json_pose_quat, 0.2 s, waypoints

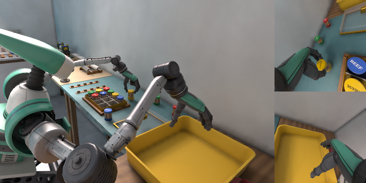R 551 -471 189, 0 0 -100, 87 -50 0, 96, tips 15 -12 123, 21 106 124, 4 106 125, -13 107 122, -28 104 102. L 689 117 66, 0 1 -100, -76 65 1, 37, tips 15 -20 124, 24 -72 125, 6 -72 126, -10 -41 63, -21 -39 57. Base. Camera 81 -819 541, 53 75 -39, 83 -56 4
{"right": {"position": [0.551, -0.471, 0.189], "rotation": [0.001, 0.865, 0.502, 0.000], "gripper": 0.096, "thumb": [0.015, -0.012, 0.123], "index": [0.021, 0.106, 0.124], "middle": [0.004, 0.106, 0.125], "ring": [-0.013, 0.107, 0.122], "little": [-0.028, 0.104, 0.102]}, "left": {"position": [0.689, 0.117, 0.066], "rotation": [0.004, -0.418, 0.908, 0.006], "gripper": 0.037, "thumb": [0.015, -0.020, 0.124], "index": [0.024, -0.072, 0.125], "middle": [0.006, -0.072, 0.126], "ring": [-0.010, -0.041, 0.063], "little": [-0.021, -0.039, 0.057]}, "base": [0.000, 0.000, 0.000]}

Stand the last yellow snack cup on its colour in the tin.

{"right": {"position": [0.551, -0.472, 0.189], "rotation": [-0.002, 0.865, 0.502, -0.001]}, "left": {"position": [0.684, 0.115, 0.103], "rotation": [0.003, -0.423, 0.906, 0.006], "gripper": 0.022, "thumb": [0.016, -0.027, 0.123], "index": [0.024, -0.068, 0.125], "middle": [0.006, -0.068, 0.124], "ring": [-0.010, -0.041, 0.061], "little": [-0.021, -0.039, 0.055]}, "base": [0.001, -0.001, 0.001]}
